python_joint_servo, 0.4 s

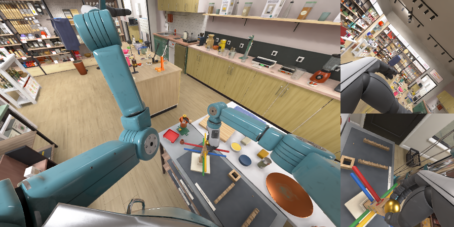R joints 61 20 -74 64 76 -97 -144, 464 -162 290, 31 7 -95, -95 -8 -31, 26, tips 14 23 124, 24 63 125, 6 65 125. L joints 55 -24 8 114 -44 -67 84, 569 267 835, 99 -15 5, -15 -99 0, 96, tips 15 12 123, 21 -106 124, 4 -106 125. Torso joints 691. Base. Camera 92 10 853, 72 9 -69, 13 -99 0
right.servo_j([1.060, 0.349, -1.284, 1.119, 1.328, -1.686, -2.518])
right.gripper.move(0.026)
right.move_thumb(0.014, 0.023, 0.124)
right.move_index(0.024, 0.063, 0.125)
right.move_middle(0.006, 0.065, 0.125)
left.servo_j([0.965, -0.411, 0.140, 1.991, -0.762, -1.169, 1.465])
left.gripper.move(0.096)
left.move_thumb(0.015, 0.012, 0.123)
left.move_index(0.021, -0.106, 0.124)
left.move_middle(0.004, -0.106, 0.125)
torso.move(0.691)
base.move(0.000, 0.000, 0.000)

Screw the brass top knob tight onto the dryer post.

right.servo_j([0.987, 0.411, -1.163, 1.184, 1.357, -1.511, -1.758])
right.gripper.move(0.011)
right.move_thumb(0.017, 0.044, 0.119)
right.move_index(0.022, 0.052, 0.122)
right.move_middle(0.005, 0.056, 0.122)
left.servo_j([0.968, -0.410, 0.140, 1.989, -0.762, -1.170, 1.464])
torso.move(0.690)
